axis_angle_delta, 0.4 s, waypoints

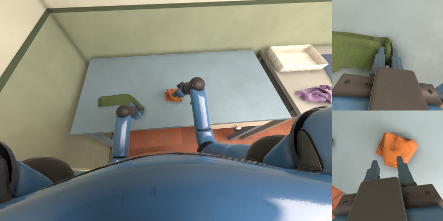R 544 -117 914, 41 32 -85, 61 -79 0, 40. L 481 136 820, 44 -21 -87, -77 -59 -25, 16. Base. Camera 92 -6 1581, 44 -4 -90, -9 -100 0

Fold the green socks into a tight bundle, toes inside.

right position: 0.0 0.0 0.0
left position: 0.0 -0.2 -0.4; rotation: -0.36 0.61 -0.70 0.1; gripper: 0.7
base: 0.0 0.0 0.0
